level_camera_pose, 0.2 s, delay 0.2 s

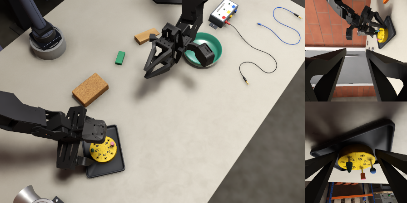R -118 785 234, 48 88 -2, 10 -4 99, 66. L 20 661 395, -57 4 -82, 5 100 1, 34. Camera 807, 4 90 43, 100 -4 0
R471696309548588498510496599066 L505665349443504418505600501034

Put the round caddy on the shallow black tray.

R468689309548588498510497599066
